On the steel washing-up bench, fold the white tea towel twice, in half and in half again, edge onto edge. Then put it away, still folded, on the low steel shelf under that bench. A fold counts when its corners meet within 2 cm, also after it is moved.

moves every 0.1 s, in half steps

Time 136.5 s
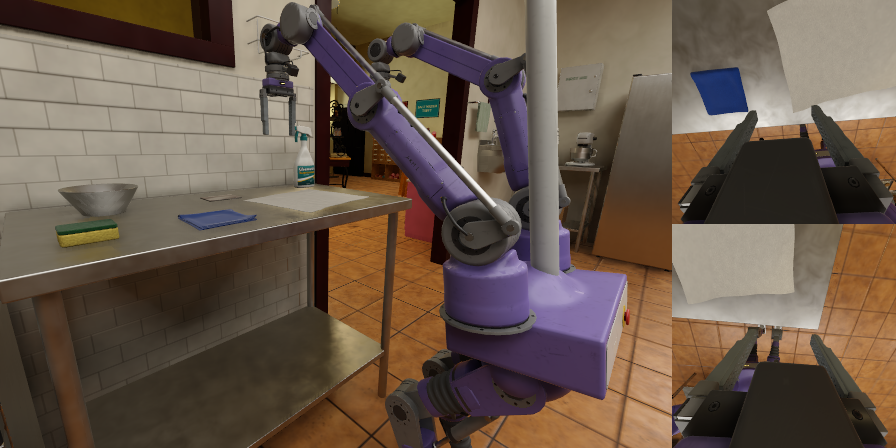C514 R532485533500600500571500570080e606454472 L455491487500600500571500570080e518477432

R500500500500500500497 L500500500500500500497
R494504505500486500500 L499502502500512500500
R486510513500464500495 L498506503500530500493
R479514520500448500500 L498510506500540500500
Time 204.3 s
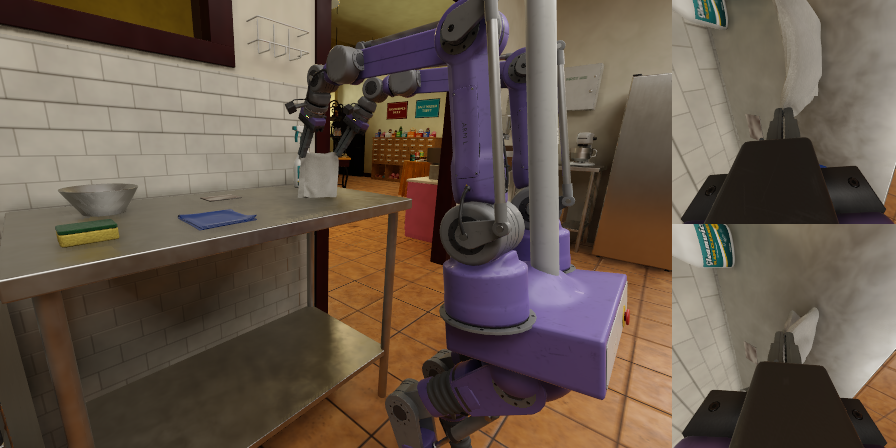C514 R497506536451584525559553439003e615450464 L469506508470584545559553440002e555450401

hold
hold
hold
hold
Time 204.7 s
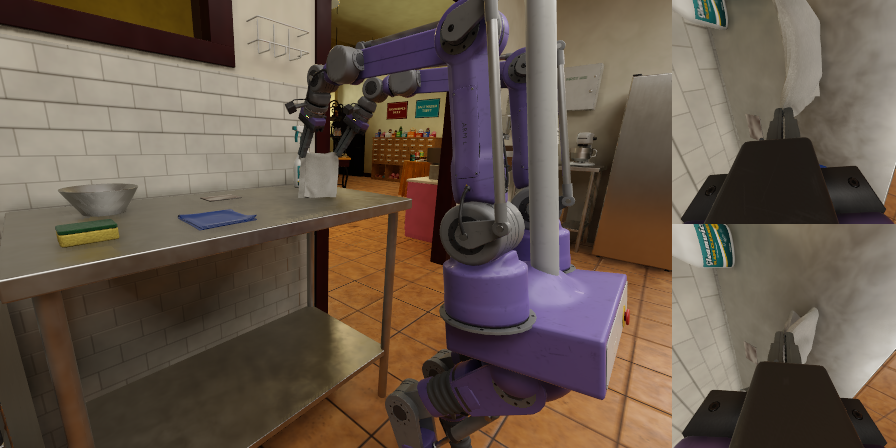C514 R497506536451584525559553439003e615450464 L469506508470584545559553440002e555450401

hold
hold
hold
hold
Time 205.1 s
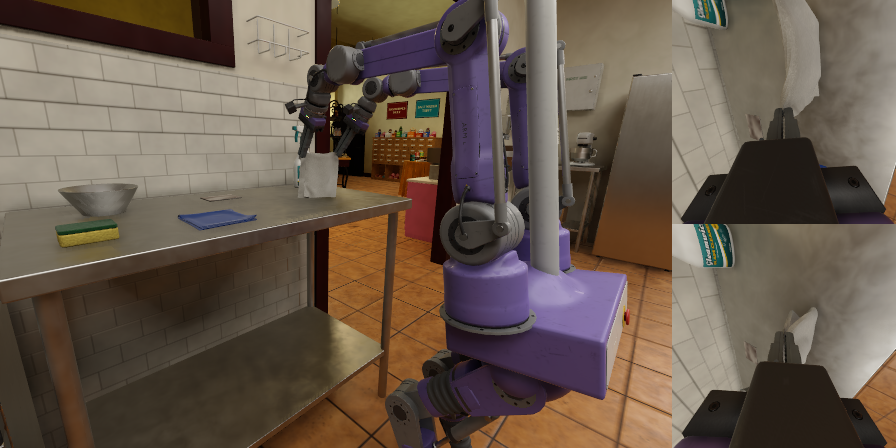C514 R497506536451584525559553439003e615450464 L469506508470584545559553440002e555450401

R511516491504500505500 L510516490503500502500
R526532477509500508500 L523532474509500508500
R542532461514500512500 L538530459513500514500
R550526449514500515500 L550526449514500515500
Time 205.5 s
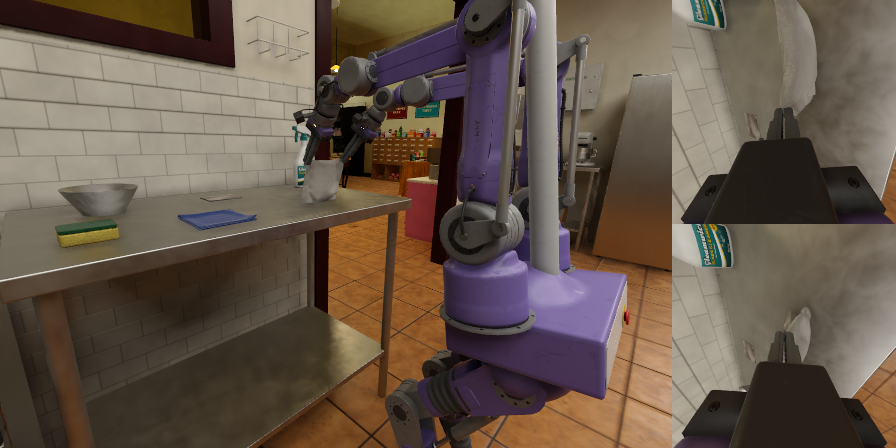C514 R502511531446579530556560443003e624449458 L473511503465580550556560443002e562448393

R553530444514500515500 L553530444514500515500
R555536446514500515500 L553538444514500515500
R554546447514500515500 L554546447516502516500
R550556449514500515500 L551554450517502514500
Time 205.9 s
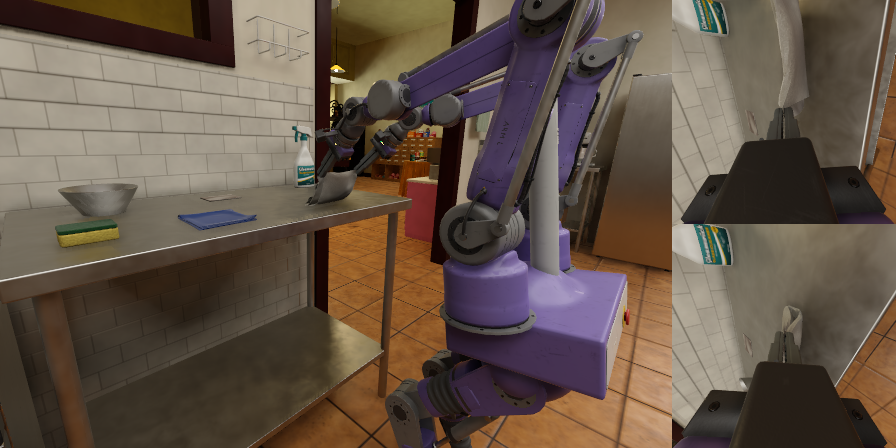C514 R516521518437567539547574451003e642449449 L486521489456567560547574452002e575450376

R545562453515500513500 L545562453515500513500
R541566458514500512500 L540566457513500514500
R536562462511500512500 L538562463509500511500
R534556465509500508500 L536556466509500508500
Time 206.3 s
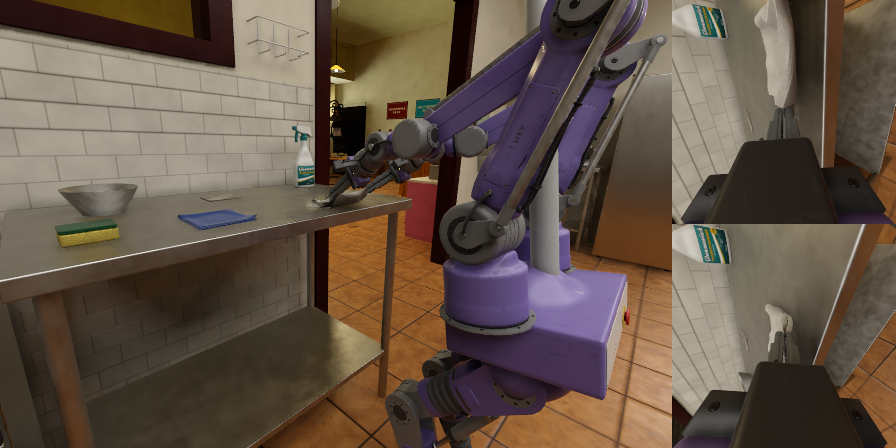C514 R524535509431556546540582459003e651451447 L495535480450557566540582459002e582453366

R533546467507500507500 L532548468507500507500
R531538470505500506500 L529538469505500506500
R527526472507500505500 L527526472505500503500
R522516476505500503500 L523516477505500503500
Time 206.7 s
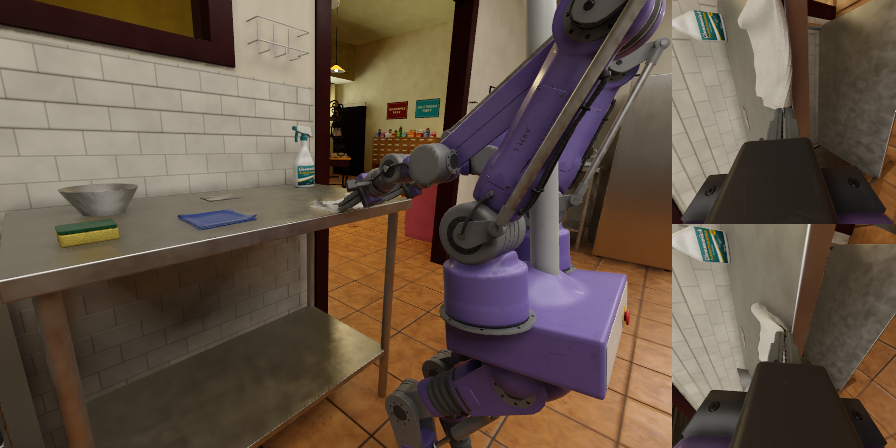C514 R531542502428550548536586464003e654452449 L502542474448551568536586463002e584455362

R515508486 L515508486
R507504493 L507504493
R502502497502500501500 L502502497500500500500
hold
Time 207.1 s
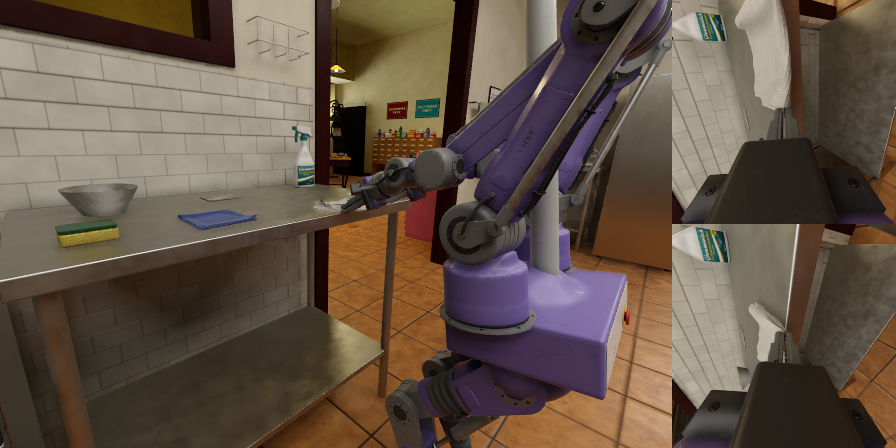C514 R532543501428549549535587464003e656453449 L503543472447550569535586464002e585456360

L500500500
hold
R499500502500500500513 L500500500500500500514
hold
R500500500
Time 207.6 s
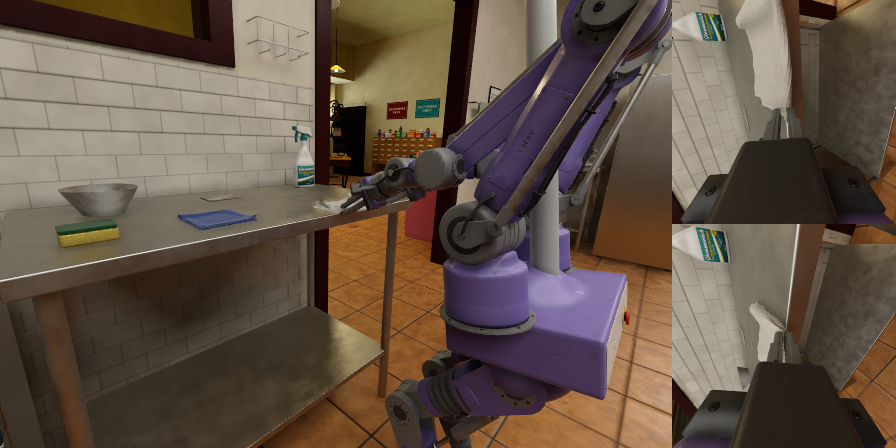C514 R532543501428549549535587464010e655453449 L503543472447550569535586464016e585456360

hold
R504500498500500500505 L503500499500500500504
R514498487 L514498487
R523492477498500499505 L522492476498500499505
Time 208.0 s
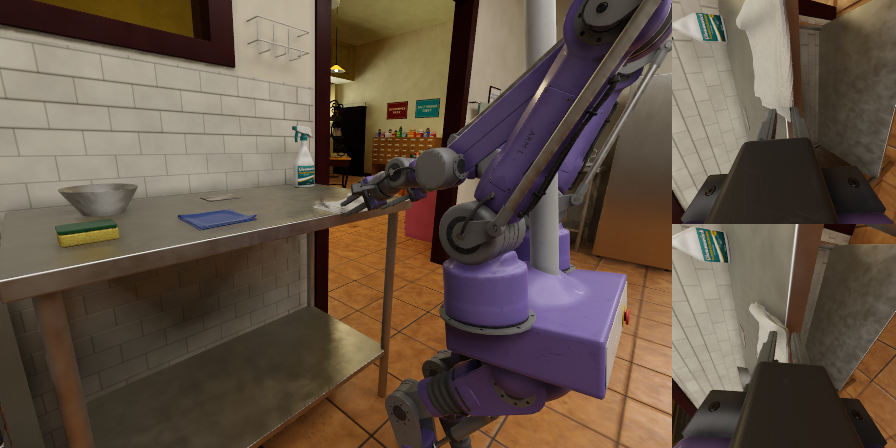C514 R533543500428549549535587465021e658454449 L504543471447550569535586464020e586457357

R524474483491500492500 L517474475491500492500
R516458494481500482504 L506456485483500483503
R507454505476496468500 L494458491472500471500
R498456506477484462500 L489470495469500461500
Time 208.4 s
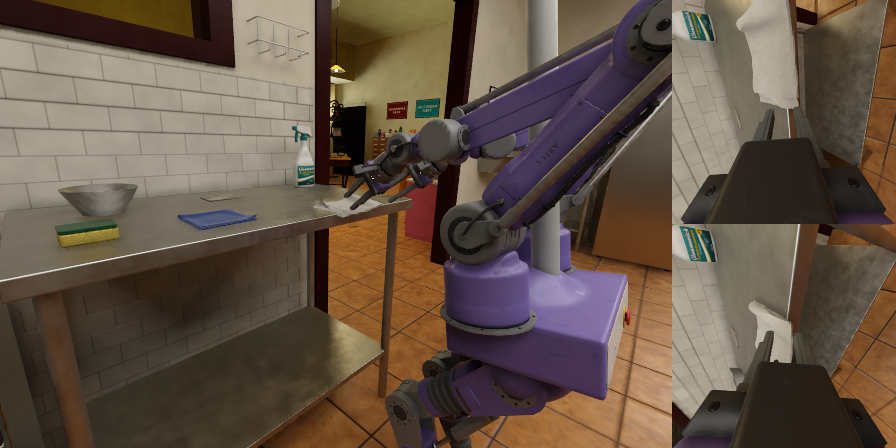C514 R537535497435564541547576455030e670460443 L506535467455565561546576453028e594463350

R489466509487468462500 L486482500472504459500
R483476510498454464504 L484492506480506462500
R478484514506448467500 L482498509487506466500
R477488516508444471500 L480500511490506469500
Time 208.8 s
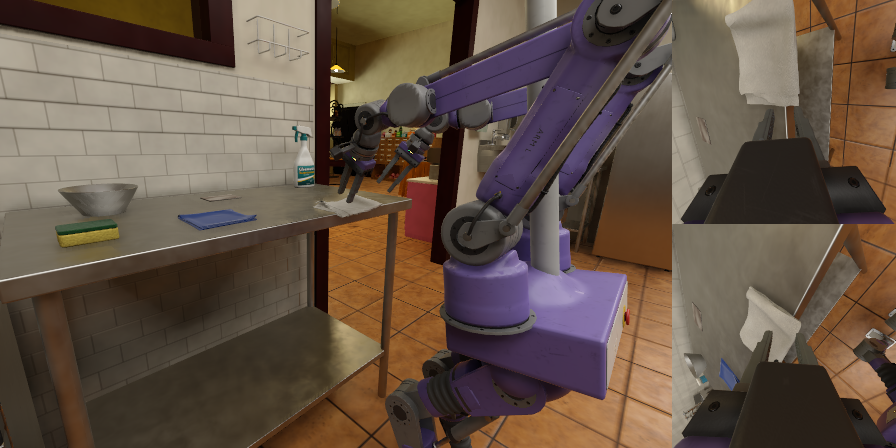C514 R534529500447582521577557472034e658454441 L503533468479584550562551441028e590455368

R477492518509444472500 L482498512492506470500
R476494520509444472504 L484498513493506471500
R475496522508444471500 L484500513493506471500
R476500525509444470500 L484502516492506473500
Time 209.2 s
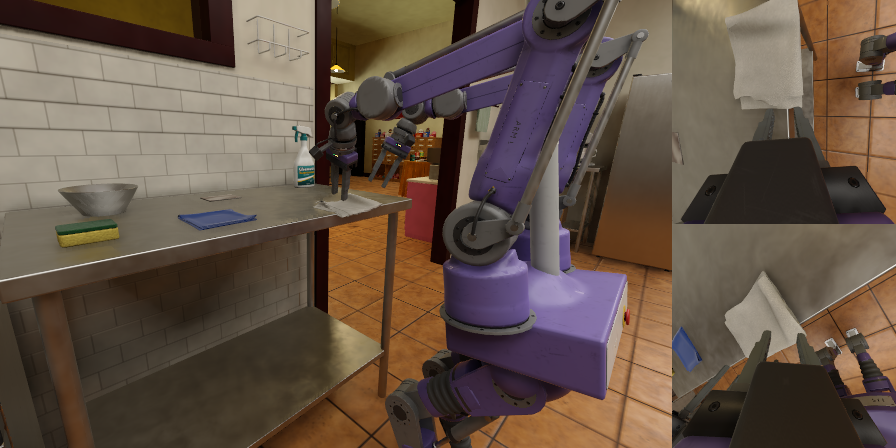C514 R529527504460591506591539511038e641449448 L499533470501589546569533435028e579450382

R471502528507446469500 L485504519491506472500
R467504530507448466500 L485506519488506472500
R459506535507448466500 L482512522488506472500
R455508537507450469503 L484518523489504473500
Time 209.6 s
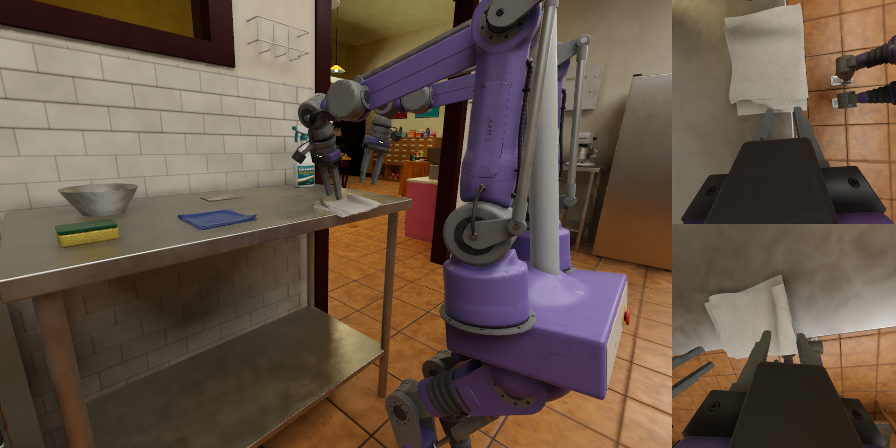C514 R523528510480598499587518545038e621449460 L496534474519590539571515431028e564448394

R460510533505460475500 L486516520492504480500
R468508524504470481500 L493512514495502487500
R483504515504482488500 L497506508496502492500
R493502507502492494500 L499504504498502496500
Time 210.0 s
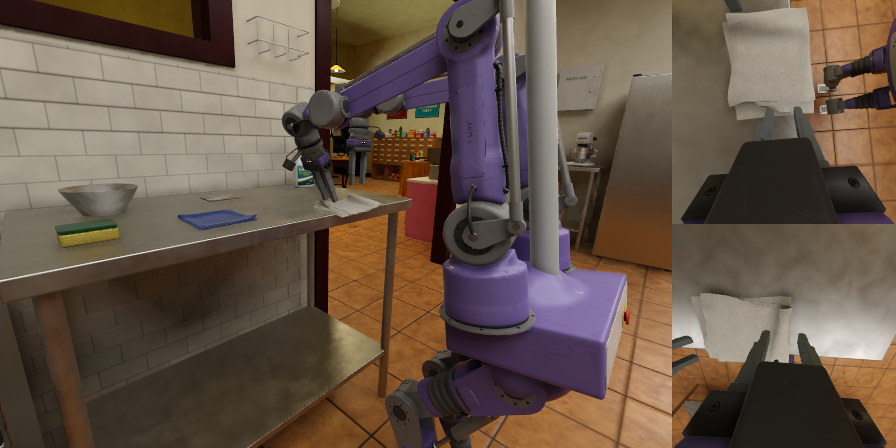C514 R515530517499600500572501569041e606453468 L493537478533589533570500429028e554450401

R498500503501496498500
hold
hold
R495514504 L487500518500500500494
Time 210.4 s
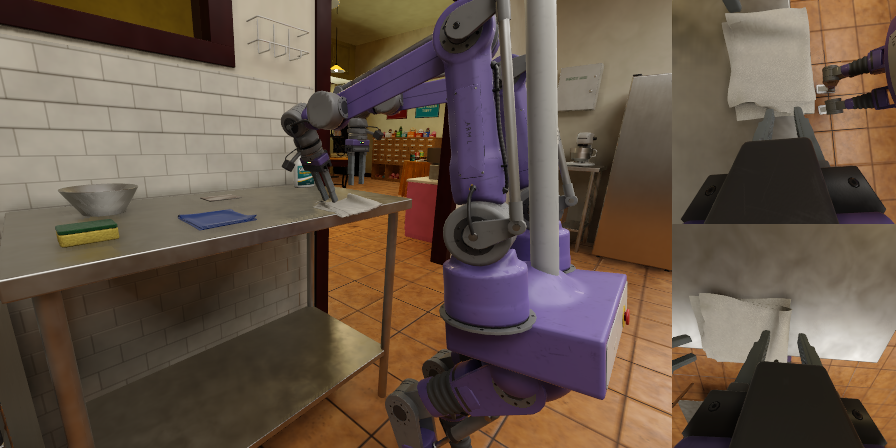C514 R514530517500600500571500570041e605453468 L493537478534588533570500428028e553450401

R488528506 L474504533500500500488
R487534508 L469510537
R490532508 L473514532500498500486
R495528504 L478520524
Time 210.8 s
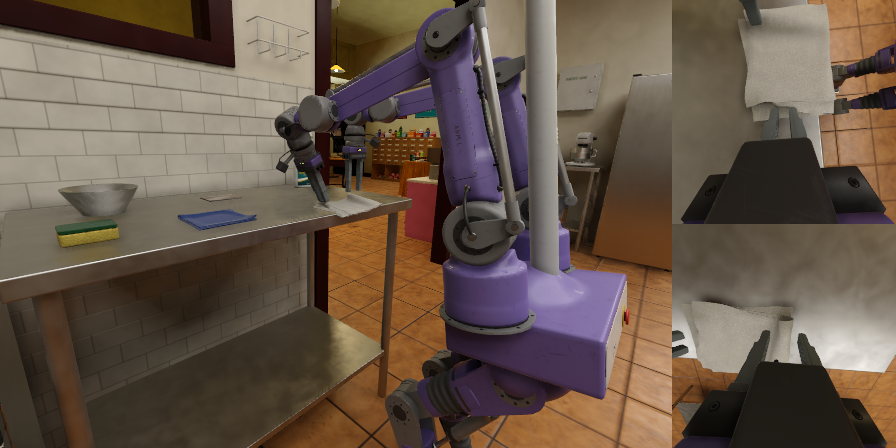C514 R512537519500600500571500570041e602455470 L488539486534588533570500429014e547452406

R497524501 L484526516
R497520501 L493526510
R499518502500500500485 L502522508
R500510500
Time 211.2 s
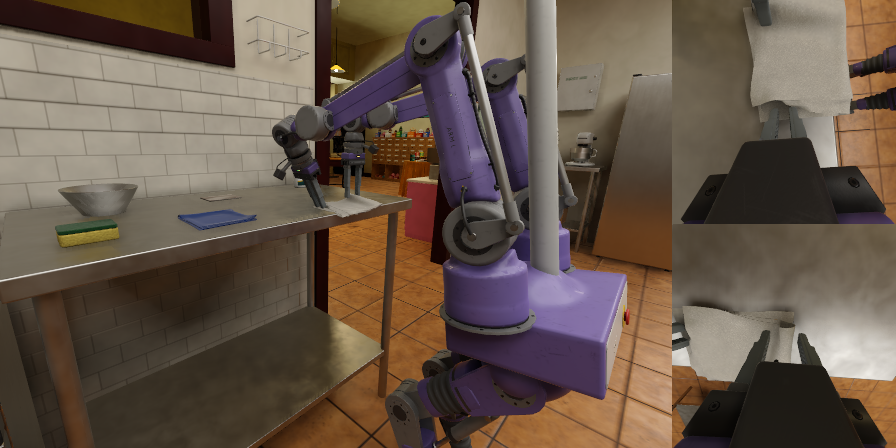C514 R511541519500600500571500570041e601455471 L486544488533588533570500429014e543454409

R499502497500500500471
R497500498
R497500498500500500475 L500502500
R497500498
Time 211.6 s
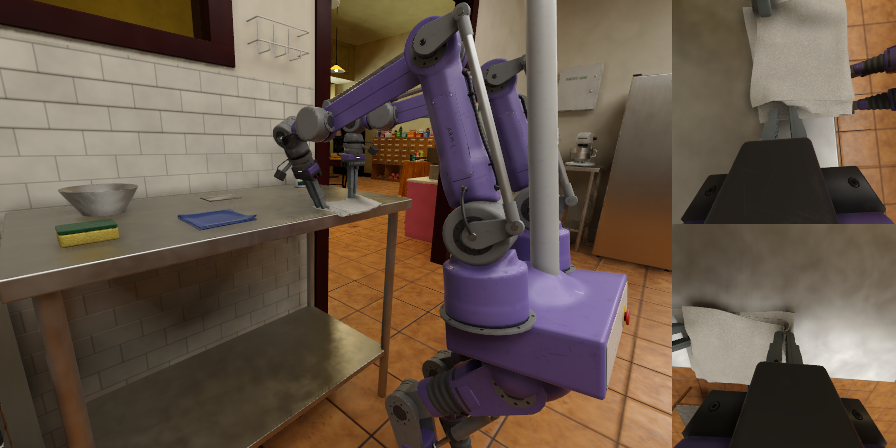C514 R511542518500600500571500570002e601455471 L486544489533588533570500429014e543454409

R498500496
R497500498
R497500498
hold
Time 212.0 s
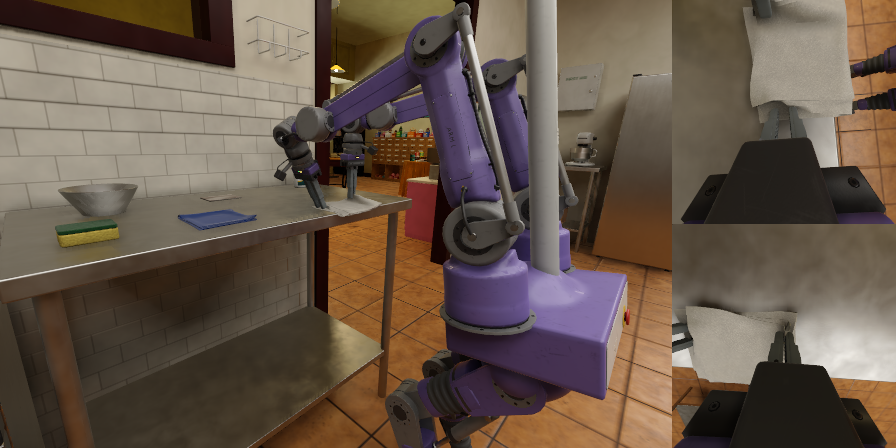C514 R510542518500600500571500570002e601455471 L486544489533588533570500429014e543454409

hold
hold
R493500500500496500500
R486500503500492500500
R483500503500490500500
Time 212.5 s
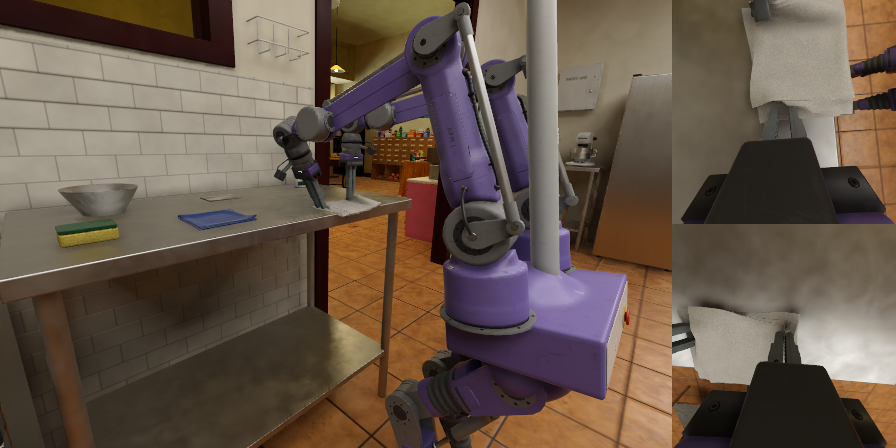C514 R509542518500600500570500572002e599456471 L486544488533588533570500429014e543454409

R484500501500490500500
R484502501500492500500
R487502501500492500500
R492500502
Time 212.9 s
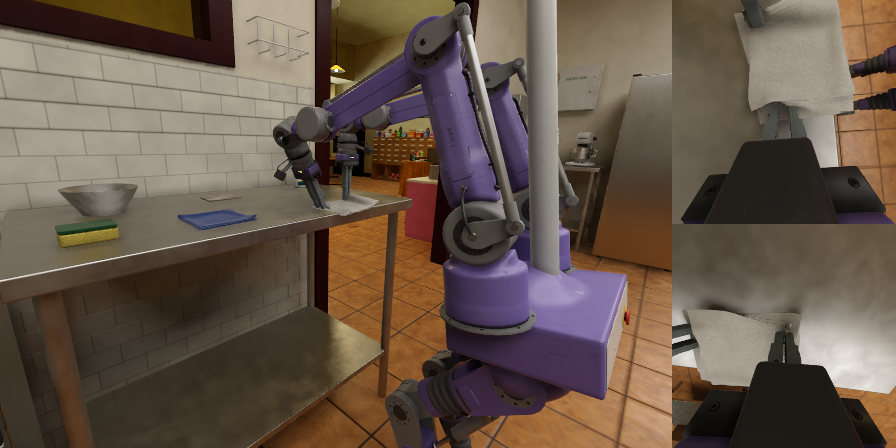C514 R506542518500600500565500576002e597457472 L486544488533588533570500429014e543454409

R494500501500498500500
R497500501
hold
hold
